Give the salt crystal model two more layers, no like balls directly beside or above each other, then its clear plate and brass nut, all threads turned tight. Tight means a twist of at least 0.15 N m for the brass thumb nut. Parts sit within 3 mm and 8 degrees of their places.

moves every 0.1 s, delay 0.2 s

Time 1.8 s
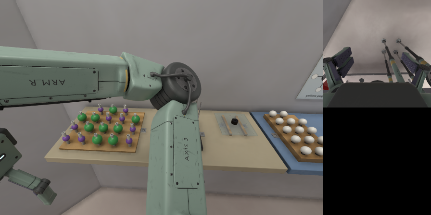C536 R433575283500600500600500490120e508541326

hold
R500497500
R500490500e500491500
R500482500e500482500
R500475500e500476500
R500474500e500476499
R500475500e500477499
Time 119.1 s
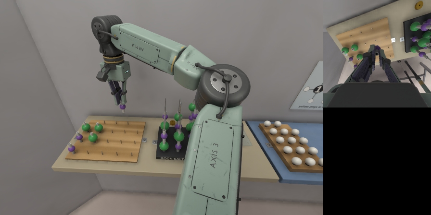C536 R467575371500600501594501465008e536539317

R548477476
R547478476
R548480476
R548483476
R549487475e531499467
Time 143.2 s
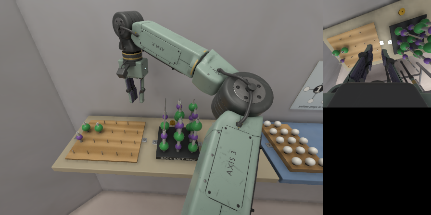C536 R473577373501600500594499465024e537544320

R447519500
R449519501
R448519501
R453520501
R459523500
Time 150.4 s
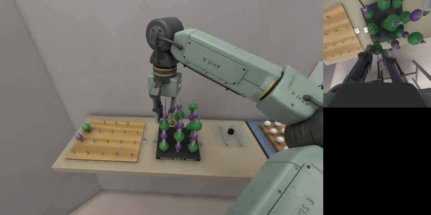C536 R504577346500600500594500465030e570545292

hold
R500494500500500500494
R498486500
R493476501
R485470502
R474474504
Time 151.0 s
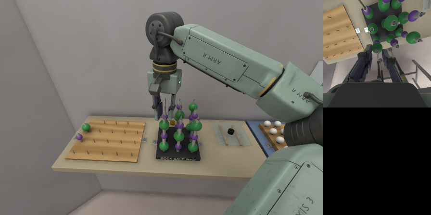C536 R503572346500600500594500465024e568542293

R465484505
R455497507
R448508508e468490523
R446516508e467496526
R446520508e467510533
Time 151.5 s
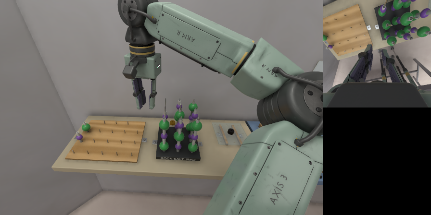C536 R484566349501600500594499465024e555535302

R448521508e466515534
R446523508
R446522508
R447522508
R447522509
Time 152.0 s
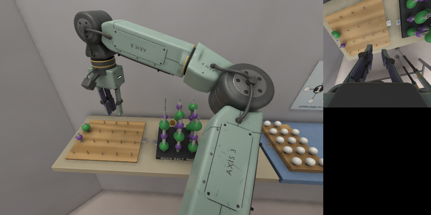C536 R456576353501600500594499465024e536539318

R447522509
R447521508
R447522508
R450524508
R456526508
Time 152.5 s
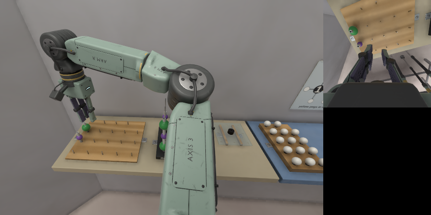C536 R429587357501600499594499465024e512544327

R469527505
R482529503
R494523502
R499516501
R500509501
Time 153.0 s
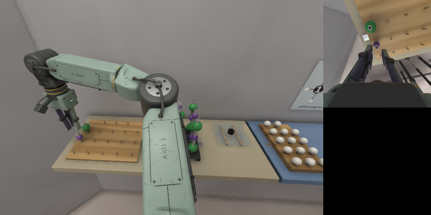C536 R415601359501600500594499465024e499550330

R500505501
R500502500
hold
hold
hold
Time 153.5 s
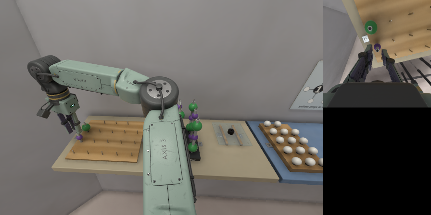C536 R415603359500600500594500465024e500552330

R500504501
R501508501
R501510501
R500509500
R500506500
R500504500
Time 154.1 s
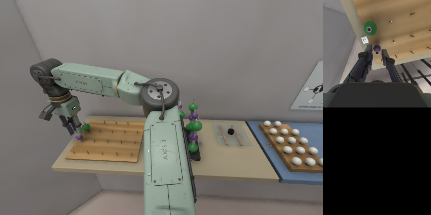C536 R415607359501600500594500465024e500553331

hold
hold
R500500500500500500484
hold
hold
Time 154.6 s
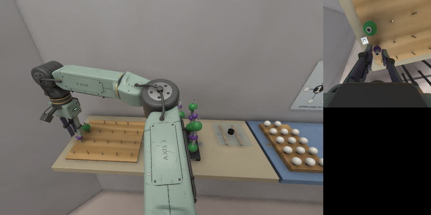C536 R415608359500600500594500465023e500554331

hold
hold
hold
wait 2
R500493500
R501485500
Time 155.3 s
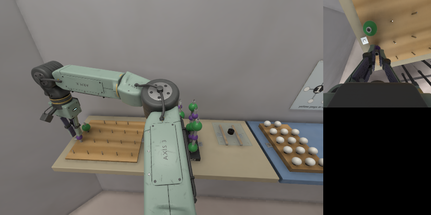C536 R415608359500600500594500465008e501554331

R505473500
R511465500
R525462500
R538464500
R548470500
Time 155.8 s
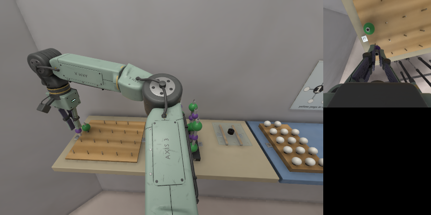C536 R420594359500600500594500465008e504547329

R553473500e545484487
R555475500
R555475500
R554476500
R553476500
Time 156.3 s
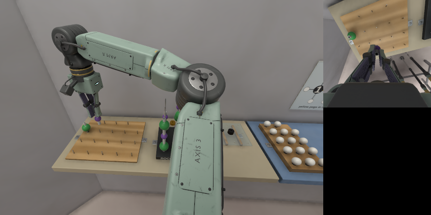C536 R446580359500600501594500465008e526541322

R554475500
R553475500
R554475501
R553477500
R555479500
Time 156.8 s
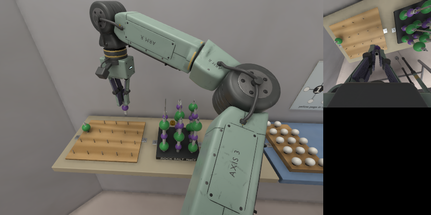C536 R474567359500600500594500465008e544538312

R554484500
R549490501e524500479
R538496500
R525499500
R516500500
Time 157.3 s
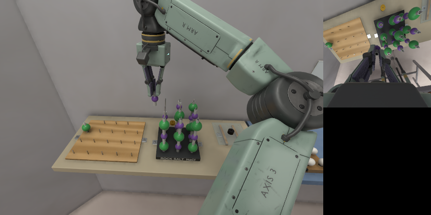C536 R499559359500600500594500465008e557538302

R510500501
R505500500
R502500500
hold
hold
